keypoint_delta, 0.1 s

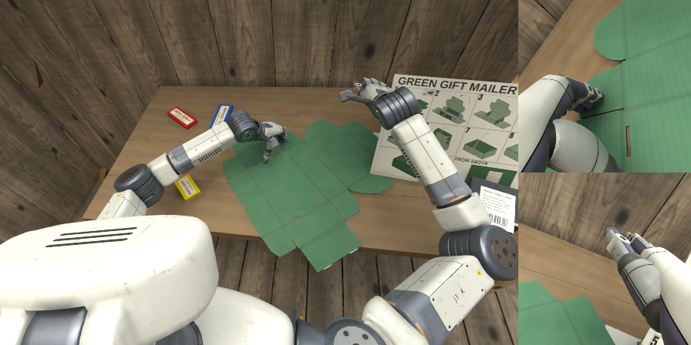R 240 556 617, -14 93 33, 31 -28 91, 29, tips 56 104 74, 27 143 97, 5 153 102, -18 145 97, -39 123 85. L -15 718 642, 4 100 3, -65 5 -76, 96, tips 20 12 122, 21 -106 124, 3 -104 125, -12 -107 122, -28 -104 102. Base. Camera 1533, -8 80 60, 100 10 0

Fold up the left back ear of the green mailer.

R491504507496497503503498501t500500500i500500500m500500500r500500500l487499498 L495530505498496499485506487t493496501i500500499m498514503r500500500l500499500 B500500500
